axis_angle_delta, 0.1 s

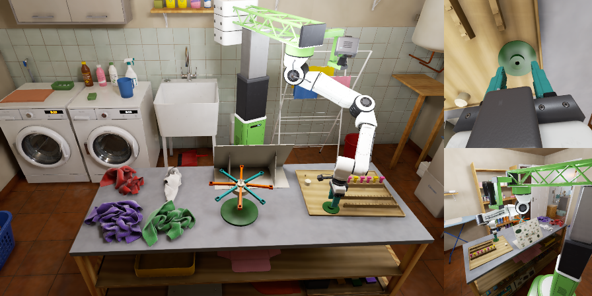R 796 -43 58, 0 0 -100, 86 -50 0, 48. Base. Camera 1477 -1005 1074, -74 37 -56, 44 90 0

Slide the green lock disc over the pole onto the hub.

position: -0.1 0.1 -1.0
base: 0.0 0.0 0.0
